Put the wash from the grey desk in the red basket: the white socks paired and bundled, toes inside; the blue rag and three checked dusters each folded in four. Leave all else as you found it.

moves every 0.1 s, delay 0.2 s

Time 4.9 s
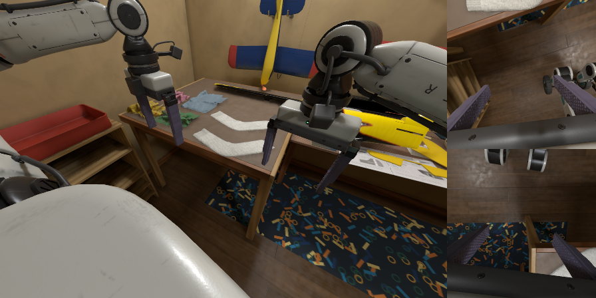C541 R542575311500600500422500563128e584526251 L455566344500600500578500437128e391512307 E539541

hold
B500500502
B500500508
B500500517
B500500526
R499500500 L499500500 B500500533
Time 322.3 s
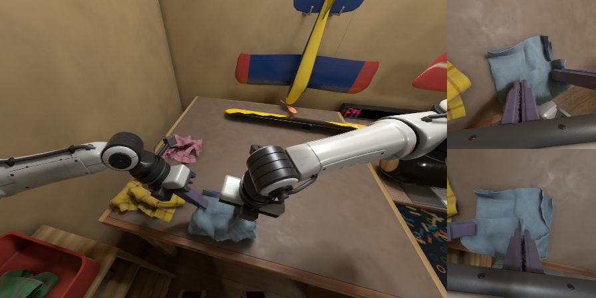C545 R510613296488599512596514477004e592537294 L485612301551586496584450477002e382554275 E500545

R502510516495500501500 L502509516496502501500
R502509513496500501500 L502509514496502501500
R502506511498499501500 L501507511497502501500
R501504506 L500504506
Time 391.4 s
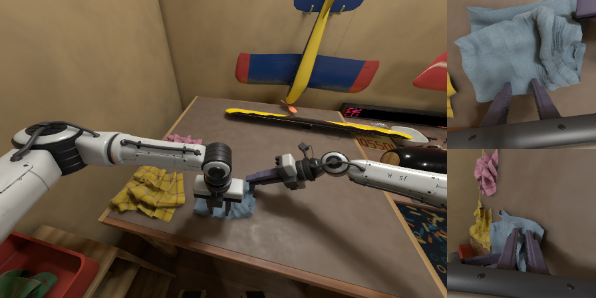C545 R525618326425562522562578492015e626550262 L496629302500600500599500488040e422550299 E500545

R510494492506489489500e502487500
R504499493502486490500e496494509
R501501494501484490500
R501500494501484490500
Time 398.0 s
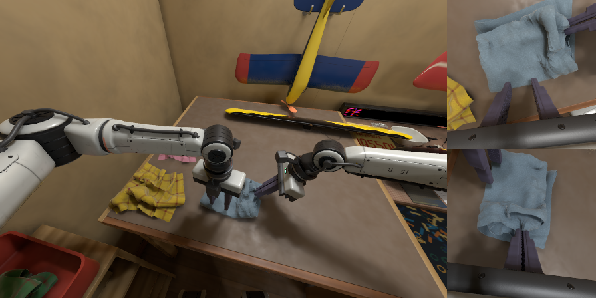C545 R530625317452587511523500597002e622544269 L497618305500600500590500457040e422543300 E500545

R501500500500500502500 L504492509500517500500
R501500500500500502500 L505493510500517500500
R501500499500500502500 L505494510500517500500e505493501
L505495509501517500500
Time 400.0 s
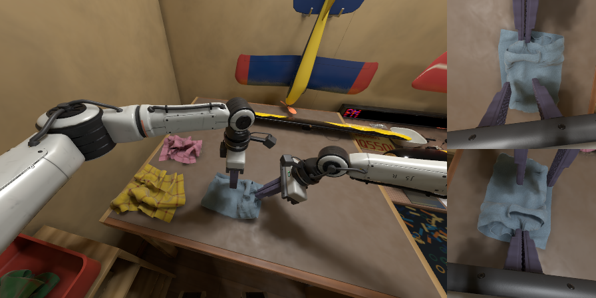C545 R531627316448585512523500597002e624546267 L509614324500600500485500401043e438542302 E500545

L501500503500504500500
hold
hold
L513500501499500496497
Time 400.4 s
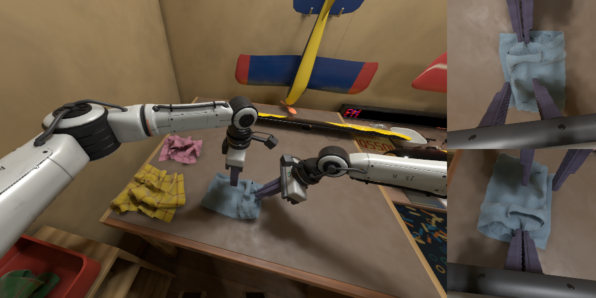C545 R531627316448585512523500597002e624546267 L510614326500600500477500403043e439542302 E500545

L525500503498500492495
L527502503498500491500
L524503502499500491500
R501501499500500502500 L516509500499500493500
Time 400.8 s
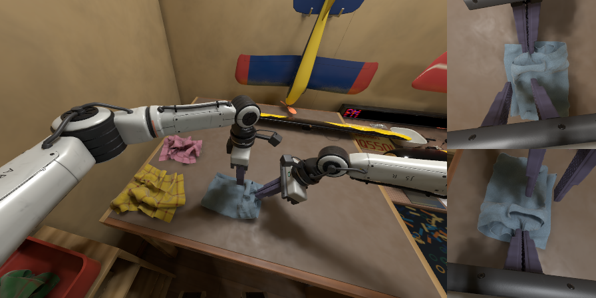C545 R531627316448585512523500597002e624546267 L520615327511599497477500403038e442544302 E500545

R501502499501500504500 L509514500499500496500
R501503499501500505500 L505517500
R501503498501500504500 L503515500500500498497
L502510499
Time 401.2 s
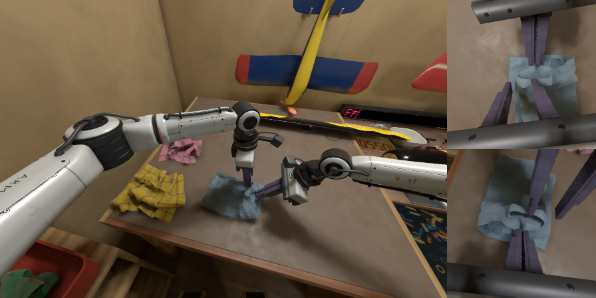C545 R531627316444582513523500597002e625547264 L524620327516599496477500403038e443549301 E500545

L500503500
hold
hold
hold
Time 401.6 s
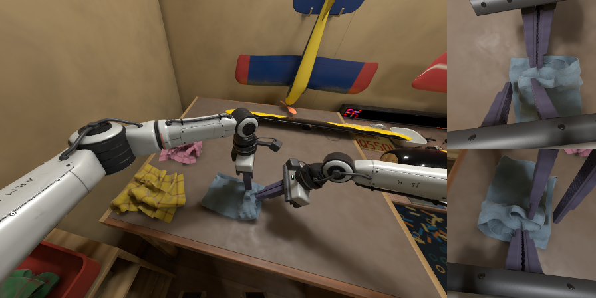C545 R531628315443581513523500597002e626547263 L524622327517598496477500403035e443551301 E500545

hold
L499496500500505501506
L499491500501510502511
L499489499501514503500
L499489499501516503514e508488501
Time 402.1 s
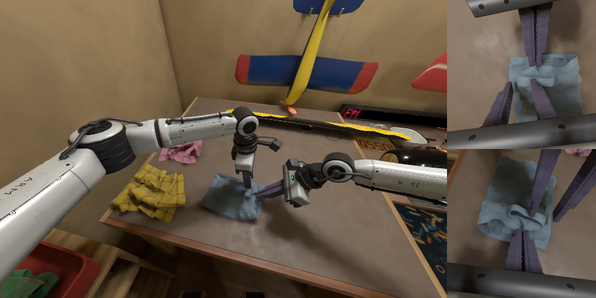C545 R531628315443581513523500597002e626547263 L524620327515599495467500406035e444550301 E500545

L499492499501516503500
L498495499502516503500
L499497498502516503500
L500498498502517504505
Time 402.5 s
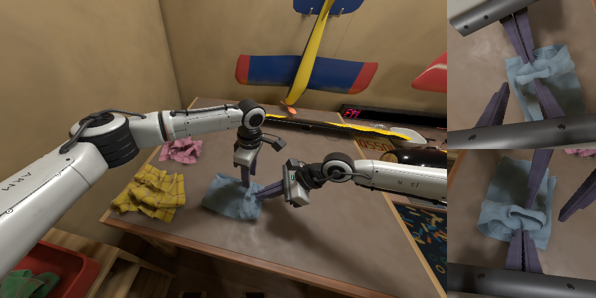C545 R531628315443581513523500597002e626547263 L523617326510599494447500415049e447546301 E500545

L499498499503517504500
L499498499503516503500
L499499498503515502500
L499500498503514502504
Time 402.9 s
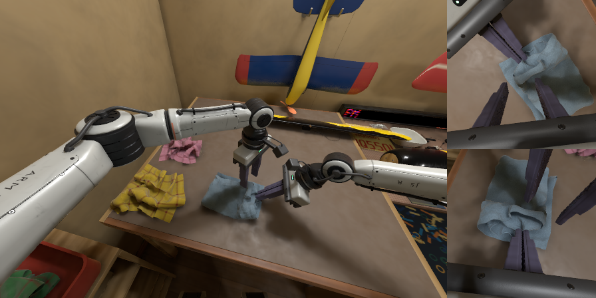C545 R531628315443581513523500597002e626547263 L523616325503600497427500432054e450544301 E500545

L500499498502512502500
L500499499501509501500
L500500500501505500500
hold
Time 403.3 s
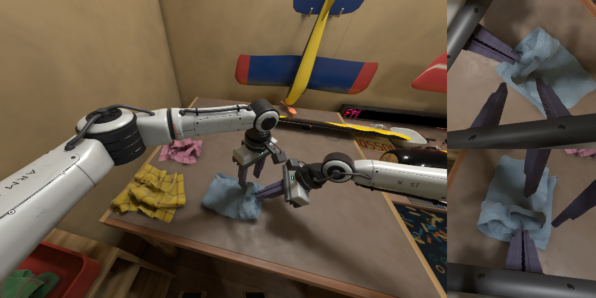C545 R531628315443581513523500597002e626547263 L522616325500600500415500447058e451543301 E500545

hold
L500511500
L500521500500500500503
L500524500e504510499
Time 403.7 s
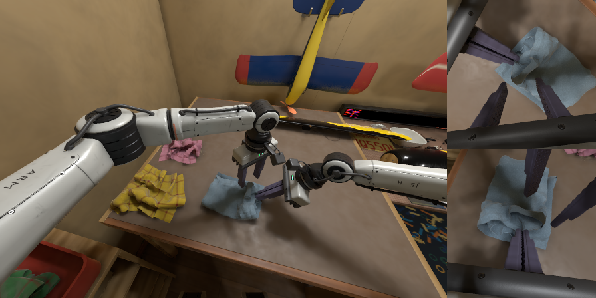C545 R531628315443581513523500597002e626547263 L522618325501600500415501447058e451544301 E500545

L501522501e505507499
R500500500 L500518500
L500514500500500500500
L500511500
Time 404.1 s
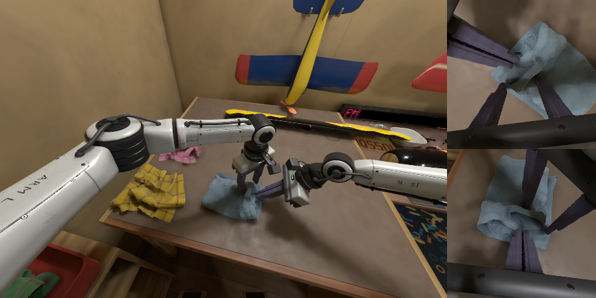C545 R531628315443581513523500597002e626547263 L523627325500600500415500448061e452548300 E500545

L500509500
R504501498 L500505500
R509501496 L500502500500500500497
R513502495
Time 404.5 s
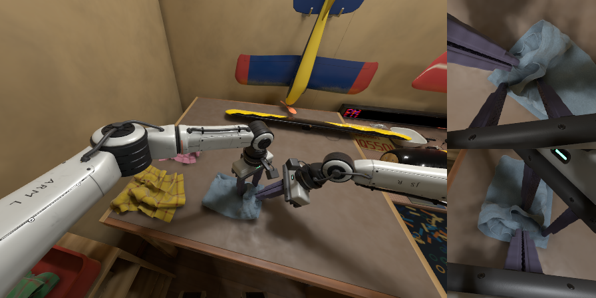C545 R532628315443581513523500597002e626547263 L523631325500600500415500448061e453550300 E500545

R514502494
R513501494 L499501501
R511501495 L499500501
R507501497 L499497501
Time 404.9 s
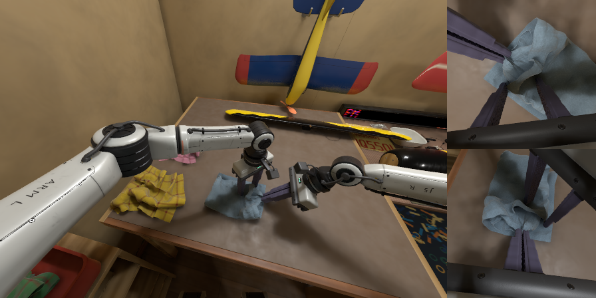C545 R538629313443581514523500597002e629547258 L523631325500600500415500448058e453550300 E500545

L499493501
L500491500500500500503
L500491500500500500503
L500494500500500500503
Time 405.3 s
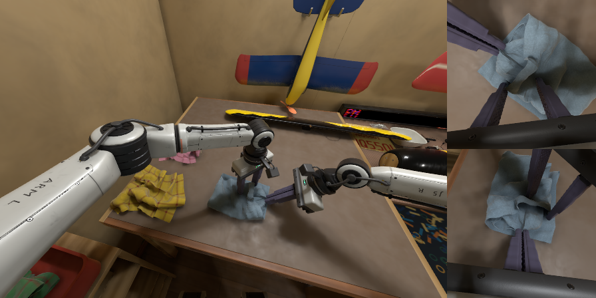C545 R539629312443581513523500597002e630546256 L523628325500600500415500448058e453549300 E500545

L500498500500500500503
hold
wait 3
L503497500500500500483
L505494501500500500468
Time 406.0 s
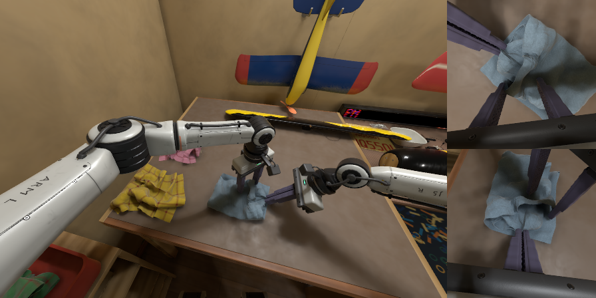C545 R539629312443581513523500597002e629546256 L523627325500600500415500448061e452548300 E500545

L505495502
L504498502500500500460
L503500501500500500460
L503500501500500500464
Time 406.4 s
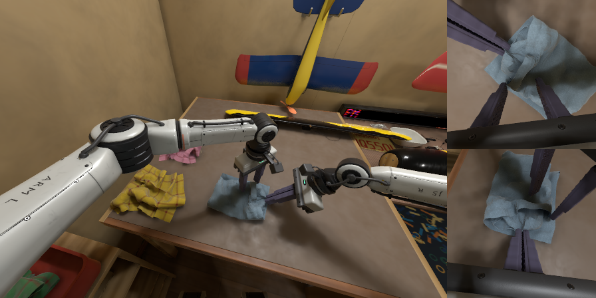C545 R539629312443581513523500597002e629546256 L524625326500600500415500448036e455548300 E500545

L502500501
L502500501
hold
hold
